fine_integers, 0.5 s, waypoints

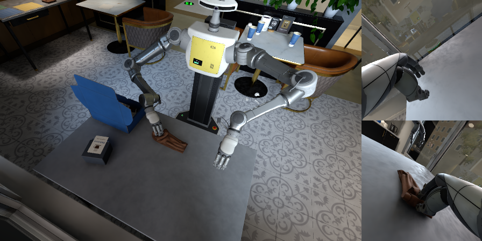R 593 -90 22, 19 32 -93, 62 70 36, 11, tips 16 37 135, 26 63 136, 7 65 135, -12 57 132. L 700 314 163, 21 0 -98, -98 -1 -21, 45, tips 14 -20 134, 25 -81 135, 7 -82 135, -11 -82 131. Base. Camera 1178 272 947, -61 -23 -76, -42 90 6
59276,-8996,2166,10516,28317,5651,1075,1626,3695,13468,2556,6308,13583,680,6471,13483,-1158,5745,13200,69977,31356,16329,-21225,20996,-2193,4534,1357,-1995,13383,2478,-8137,13537,657,-8163,13534,-1132,-8229,13143,0,0,0

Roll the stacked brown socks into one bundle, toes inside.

60384,-7028,6539,8466,30653,1428,0,1757,4722,13433,2478,6055,13533,676,6557,13572,-1158,5145,13100,70073,31327,16271,-21227,20998,-2189,4579,1309,-2000,13375,2469,-8103,13534,655,-8168,13530,-1130,-8171,13138,-2,-30,0
